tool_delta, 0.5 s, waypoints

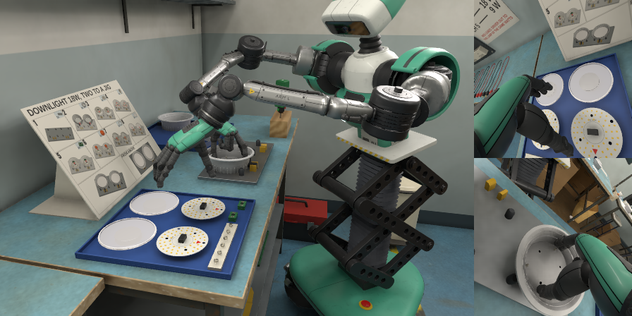R -36 400 1054, -1 100 -8, 97 0 -23, 83, tips 18 12 126, 22 111 122, 4 110 125, -10 40 66, -21 39 59. L -114 329 737, 0 100 0, 97 -1 26, 96, tips 15 12 123, 21 -106 124, 4 -106 125, -13 -107 122, -28 -104 102. Base. Camera 1229, 0 36 93, 100 0 0

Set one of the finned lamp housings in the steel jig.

R500500499501500500462t497498498i493479504m502434450r500500500l500500500 L500500500 B500500500
